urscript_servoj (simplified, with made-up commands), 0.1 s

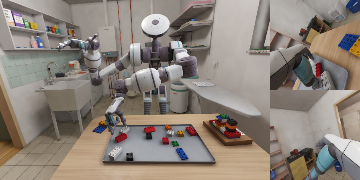R joints 22 59 46 136 -139 78 -99, 567 -548 495, 82 20 -54, 45 -80 39, 119, tips 21 -14 152, 30 130 154, 6 130 155. L joints 107 1 -103 85 34 -78 63, 757 -239 63, 28 34 -90, -88 46 -10, 59, tips 22 -4 153, 21 -112 155, 9 -54 93. Torso joints 469. Camera 1380 -53 482, -95 -12 -29, -11 99 -5
right: servoj([0.3760, 1.0303, 0.8044, 2.3667, -2.4183, 1.3530, -1.7311])
right: rq_move(0)
right: set_thumb([0.021, -0.014, 0.152])
right: set_index([0.030, 0.130, 0.154])
right: set_middle([0.006, 0.130, 0.155])
left: servoj([1.8727, 0.0099, -1.8012, 1.4914, 0.5848, -1.3643, 1.1032])
left: rq_move(129)
left: set_thumb([0.022, -0.004, 0.153])
left: set_index([0.021, -0.112, 0.155])
left: set_middle([0.009, -0.054, 0.093])
set_torso([0.469])

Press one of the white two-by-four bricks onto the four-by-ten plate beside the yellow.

right: servoj([0.3784, 1.0331, 0.8057, 2.3661, -2.4163, 1.3544, -1.7299])
left: servoj([1.8897, 0.0262, -1.7981, 1.5426, 0.6430, -1.4032, 1.0888])
left: rq_move(127)
left: set_thumb([0.022, -0.003, 0.153])
left: set_index([0.021, -0.113, 0.155])
left: set_middle([0.009, -0.054, 0.092])
set_torso([0.468])
